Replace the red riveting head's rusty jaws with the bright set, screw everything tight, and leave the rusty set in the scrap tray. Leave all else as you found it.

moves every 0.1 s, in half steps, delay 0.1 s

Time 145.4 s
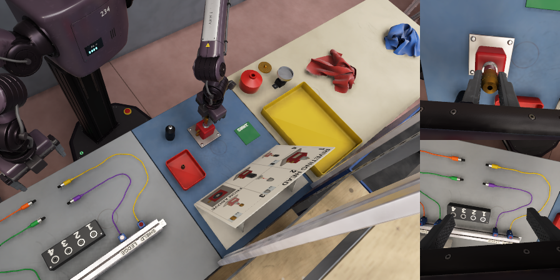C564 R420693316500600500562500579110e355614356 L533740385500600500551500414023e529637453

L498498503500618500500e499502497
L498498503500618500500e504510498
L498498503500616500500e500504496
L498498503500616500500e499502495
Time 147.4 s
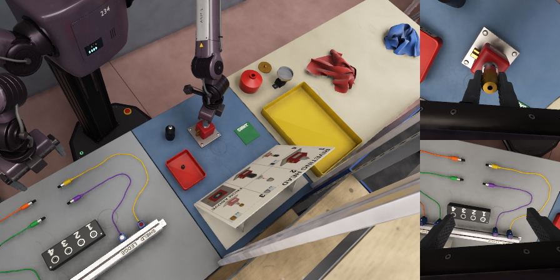C564 R420693316500600500562500579110e355614356 L533740385500600500541500591023e518625447

hold
L499498502500498500512
hold
hold
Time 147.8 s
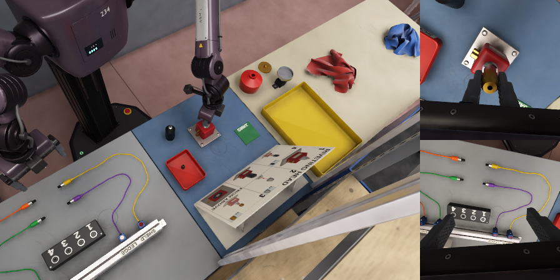C564 R420693316500600500562500579110e355614356 L533740385500600500542500591023e518625447

hold
L501500503500492500500
L501500505500466500500
L501498505500438500500
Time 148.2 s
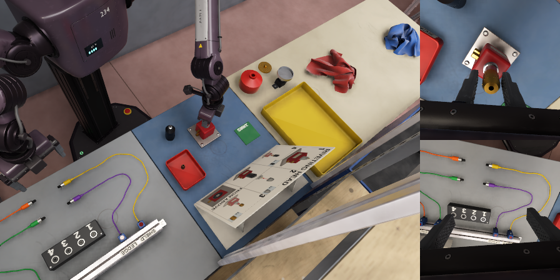C564 R420694316500600500562500579110e355614356 L533740385500600500540500592035e518625447

L499498502498410499500e542544520
L499500502500390500500e558570527
L501500505500384500500e546566520
L502498504500384500500
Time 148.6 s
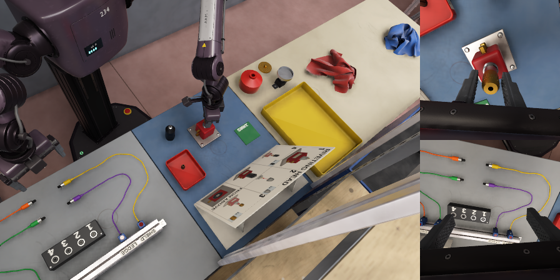C564 R420693316500600500562500579110e355614356 L533740385500600500476500597035e527634452

L498498503500384500500
L496498502501384498500
L499500502501384498500
L501500503500384500500e507518500
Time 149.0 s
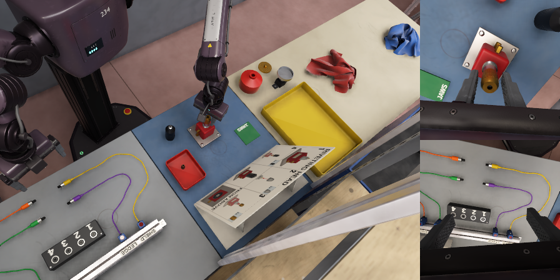C564 R420693316500600500562500579110e355614356 L533740385500600500409500542035e531642454

L501500503500384500500
L498498503498384499500
L498498503498382499500e503510499
L498498503500382500500
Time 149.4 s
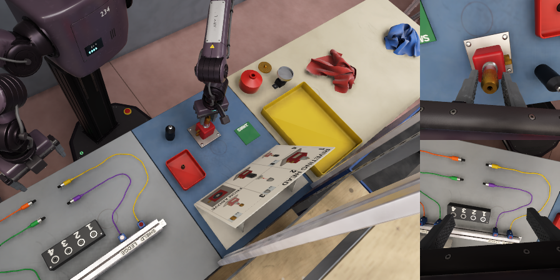C564 R420694316500600500562500579110e355614356 L533740385500600500411500455035e534647456

L499498502500384500500e499502495
L501500503500384500500e498498496
L501498503500384500500e499500497
L501498503500382500500e499500495
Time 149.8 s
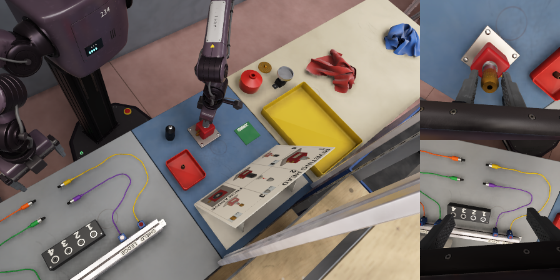C564 R420694316500600500562500579110e355614356 L533740385500600500480500402035e534647456

L500500504500382500500e499500497
L498500503500384500500e498496496
L499498502500384500500
L499498502500384500500e499502495
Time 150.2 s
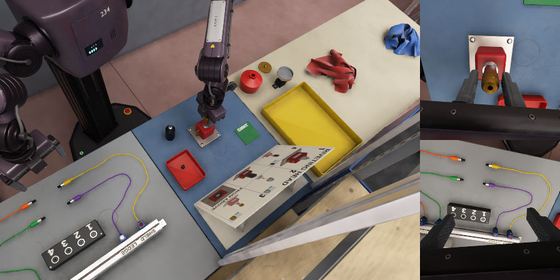C564 R420693316500600500562500579110e355614356 L533740385500600500564500423035e534647456

L500500504500384500500
L498498503500384500500e498496496
L501500503500384500500e497496494
L499498502500384500500e497498494
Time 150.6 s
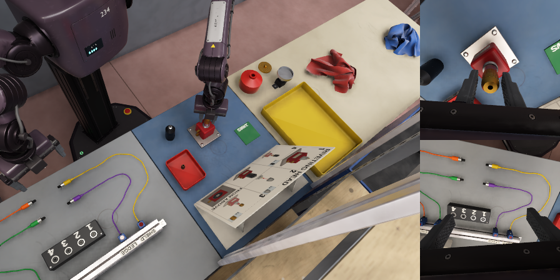C564 R420693316500600500562500579110e355614356 L533740385500600500600500502035e534647456

L498498503500382500500
L501498503500388500500e505518499
L501500503500406500500
L498500503500430500500e512546503
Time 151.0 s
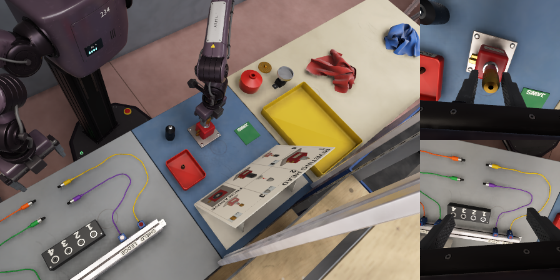C564 R420693316500600500562500579110e355614356 L533740385500600500562500579035e534649456

L500498504500460500500
Le504522500
hold
hold
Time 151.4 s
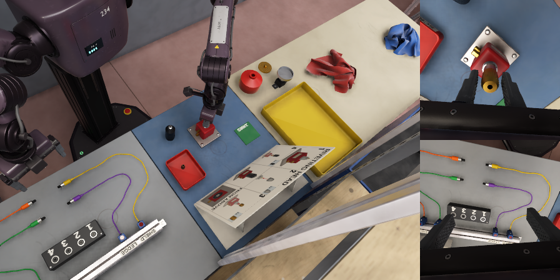C564 R420693316500600500562500579110e355614356 L533740385500600500531500595035e536655457

hold
hold
L498500503
hold
L498500503
hold
hold
L498498503500500500465
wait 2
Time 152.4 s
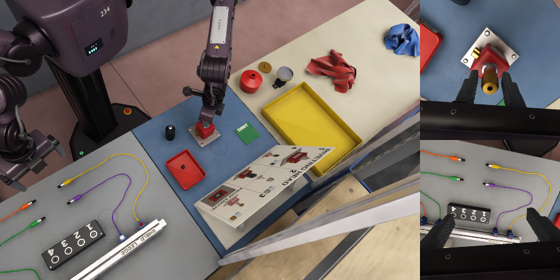C564 R420693316500600500562500579110e355614356 L533740385500600501532500595035e536656457

hold
L501500503
hold
L501500503498504499500
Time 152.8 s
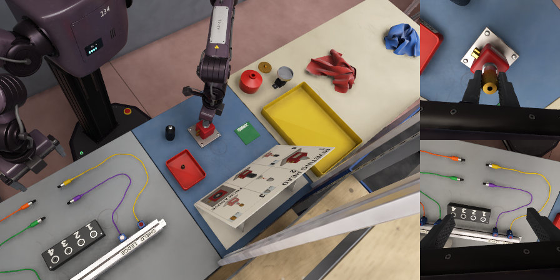C564 R420693316500600500562500579110e355614356 L533740385500600500532500595023e536656457

L501500503498530499500e492474493
L501500503500560500500e485452489
L501500503500588500500
L499500502500608500500e489470491
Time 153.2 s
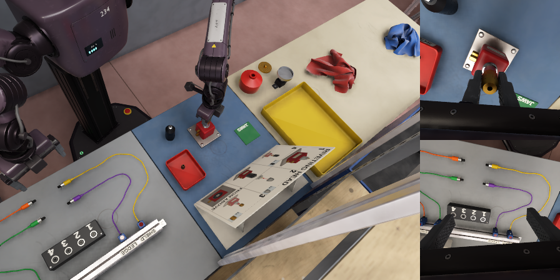C564 R420693316500600500562500579110e355614356 L533740385500600500560500580023e535650456

L499500502500614500500
L499500502500616500500
L497500501500618500500
L497500501500616500500
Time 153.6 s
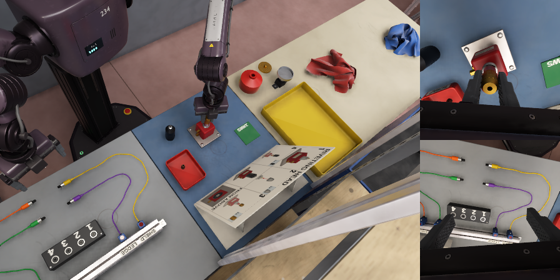C564 R420693316500600500562500579110e355614356 L533740386500600500600500504023e533645455

L497500501500616500500
L496500500500618500500e484474488
L496500500500618500500
L495500501500618500500
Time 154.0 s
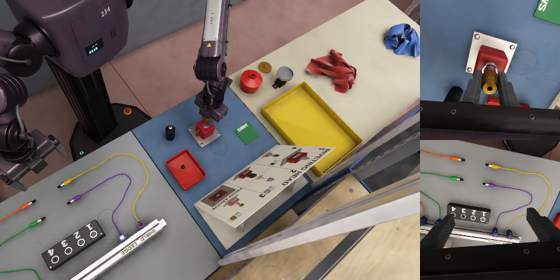C564 R420694316500600500562500579110e355614356 L534740385500600500566500425023e530640454

L495500501500618500500e493492492
L494500503500618500500e499500495
L494500503500616500500e500504496
L494500503500616500500e503508495
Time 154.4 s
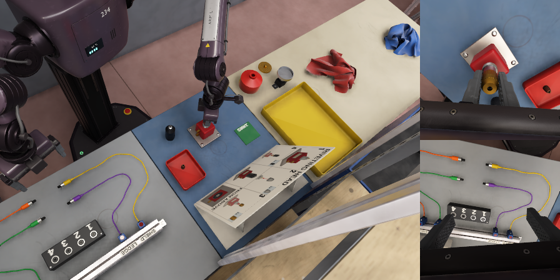C564 R420693316500600500562500579110e355614356 L534740385500600500482500402023e529637453

L494500503500618500500
L494500506502618501500e499502495
L494500506502616501500e504512498
L494500506500616500500e499502495
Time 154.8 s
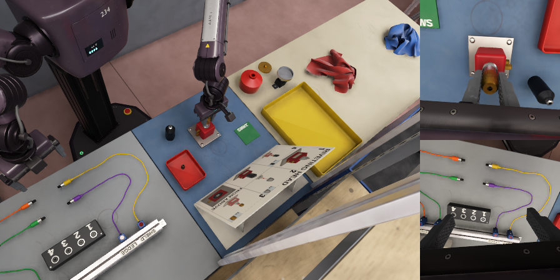C564 R420694316500600501562500579110e355614356 L533740385500600500412500453023e529636453

L496500507500618500500e499500495
L496500507500618500500e500506496
L496500507500616500500e500504496
L499500506500616500500e500504496
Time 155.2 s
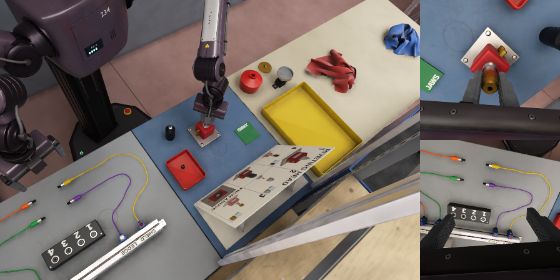C564 R420694316500600500562500579110e355614356 L533740385500600500408500540023e529637453

L499500506500616500500e500504493
L499500506500616500500e497500494
L500500504500618500500
L500500504500614500500
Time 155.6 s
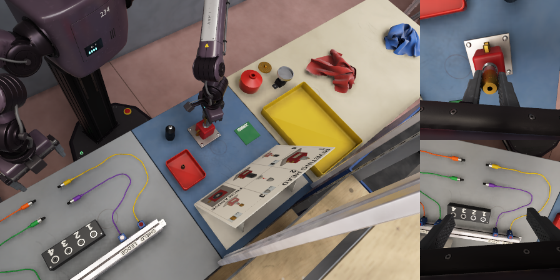C564 R420694316500600500562500579110e355614356 L533740385500600500474500597023e528636453

L500500504500594500500
L499502502500572500500e452450467
L501500503500544500500e445446463
L501498503501518498500
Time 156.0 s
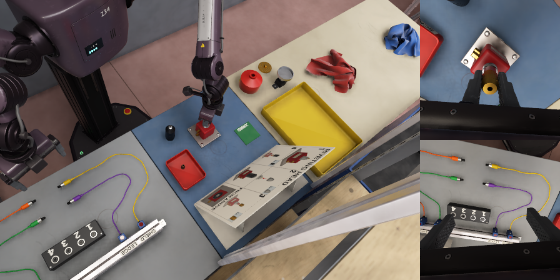C564 R420693317500600500562500579110e355614356 L533741385500600500538500593023e522629449

hold
hold
L501498503500502500530
hold
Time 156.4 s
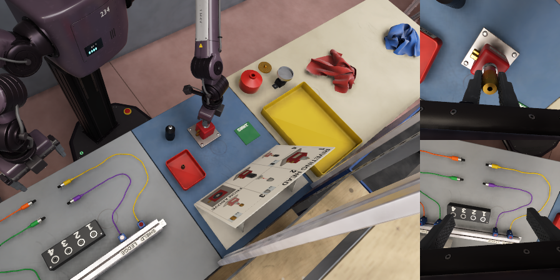C564 R420693316500600500562500579110e355614356 L533741385500600500540500592023e519625447

hold
hold
hold
hold
L498498503500498500500
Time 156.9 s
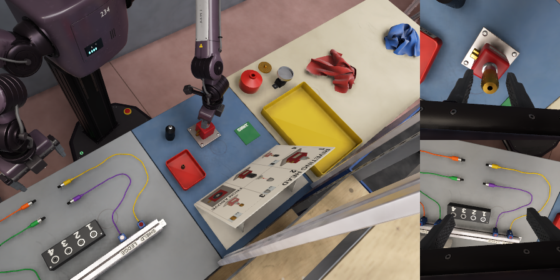C564 R420693316500600500562500579110e355614356 L533740385500600500541500591053e519625447

L498490503500470500500
L499476502500436500500
L501460503500410500500e523514525
L498446503498396499500e535526534
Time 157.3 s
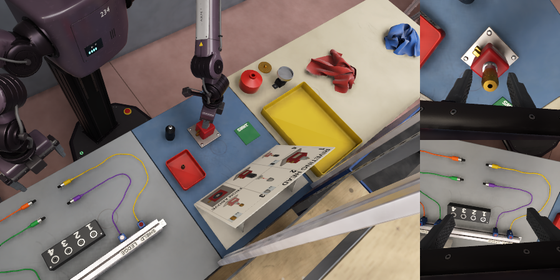C564 R420694316500600500562500579110e355614356 L533738385500600500518500598053e520626449

L487450502500390500500e529526526
L472464500500390500500
L452480495500396500500
L438492492500402500500
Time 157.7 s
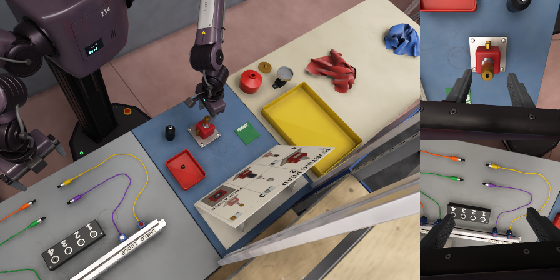C564 R420693316500600500562500579110e355614356 L530728385500600500439500580053e526630456

L427500490500400500500e500512477
L420504490500394500500e496514470
L418514489500390500500e500526465
L423528490500388500500
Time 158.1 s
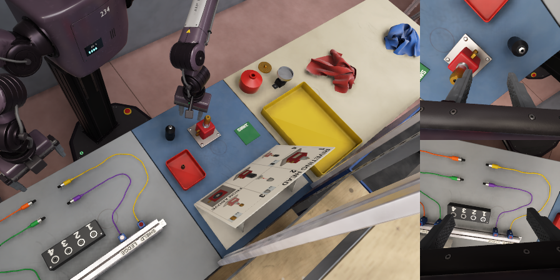C564 R420693316500600500562500579110e355614356 L514727382500600500401500514053e526633452

L440538493500390500500
L458548496499390502500e501536470
L475548499499396502500e498526476
L489536503500408500500e501528482
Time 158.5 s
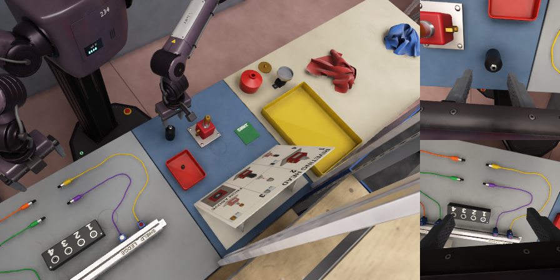C564 R420694316500600500562500579110e355614356 L501736380500600500424500435053e527642445

L496520502500436500500
L499506502498470499500
L501500503
hold
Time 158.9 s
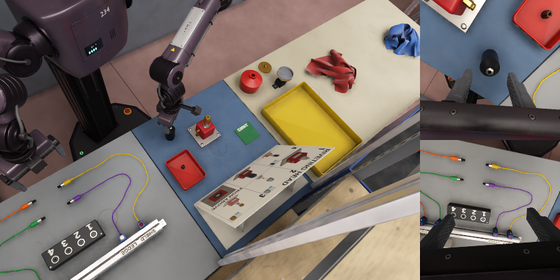C564 R420694316500600500562500579110e355614356 L499741379500600500464500407053e528646443

hold
L500518504
L500538504
L501560503
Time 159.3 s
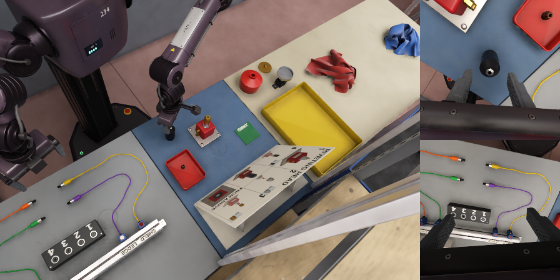C564 R420693316500600500562500579110e355614356 L499743380500600500464500407053e528647443

L501574503
L500566504
L500544504500500500500
L499520502
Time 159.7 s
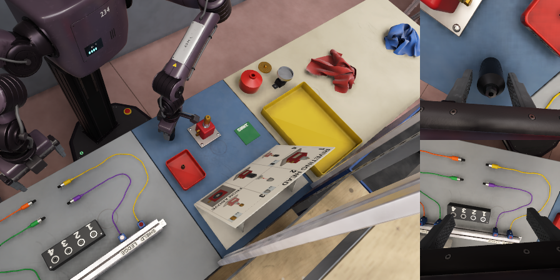C564 R420694316500600500562500579110e355614356 L499758380500600500464500407053e528655439

hold
hold
hold
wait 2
L501498503
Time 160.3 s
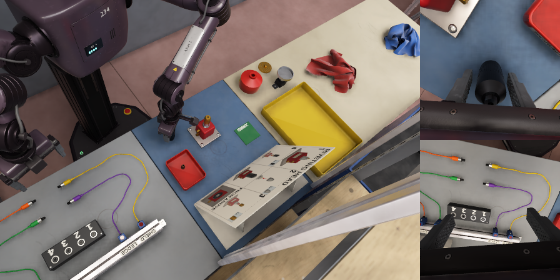C564 R420693316500600500562500579110e355614356 L499760380500600500464500407053e528657439

hold
L501498503
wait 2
L501498503500500500460
L501498503500500500460
L499498502500500500460
L498500503500500500460
L498500503500500500463
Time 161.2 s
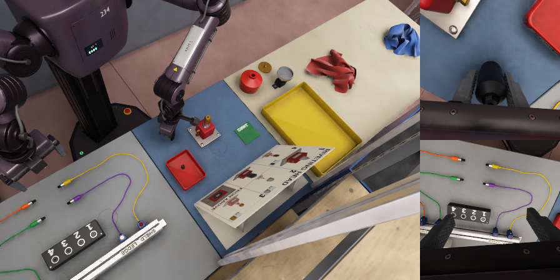C564 R420693316500600500562500579110e355614356 L500760380500600500464501407037e528657439

hold
L498490503
L500474504
L501448503498480499500e502472513
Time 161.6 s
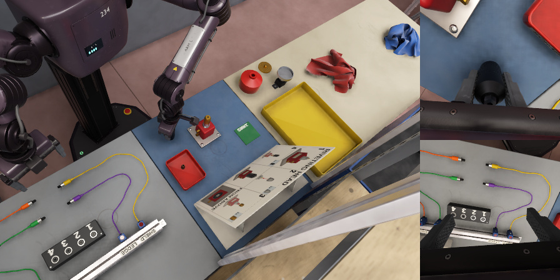C564 R420694316500600500562500579110e355614356 L500759380500600501464501407037e528657439

L499420502500444500500e502464517
L499402502500414500500e494448515
L501394503500400500500e484426516
L510392503500394500500e480418523
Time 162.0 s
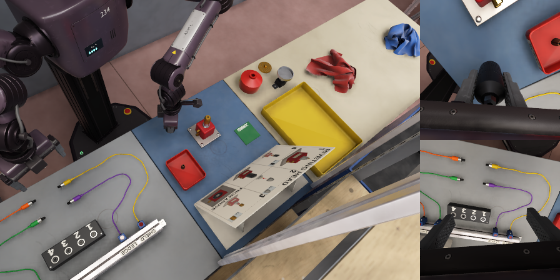C564 R420693316500600500562500579110e355614356 L500741380500600500512500401037e528648443

L524396507500390500500e477420531
L545408510500390500500e479430536
L570428515500390500500e484448539
L588450516500390500500e496474535
